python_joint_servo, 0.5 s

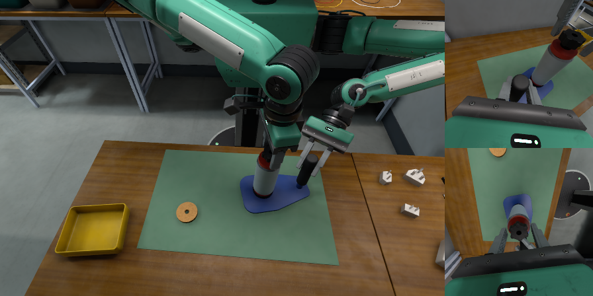R joints 131 8 -120 83 -45 78 135, 583 17 192, -1 0 -100, -97 -22 1, 53. L joints 113 53 -112 132 46 -45 -110, 566 119 115, 69 -44 -57, -54 -84 0, 30. Torso joints 540. Base. Camera 910 -55 621, -61 -7 -79, -8 100 -3
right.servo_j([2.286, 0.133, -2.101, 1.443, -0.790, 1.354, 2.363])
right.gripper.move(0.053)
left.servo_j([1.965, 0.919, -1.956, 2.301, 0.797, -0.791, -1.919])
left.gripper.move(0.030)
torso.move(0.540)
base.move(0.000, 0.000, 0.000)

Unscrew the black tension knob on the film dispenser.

right.servo_j([2.285, 0.133, -2.101, 1.442, -0.790, 1.356, 2.364])
right.gripper.move(0.024)
left.servo_j([1.966, 0.920, -1.957, 2.300, 0.801, -0.784, -1.924])
left.gripper.move(0.016)
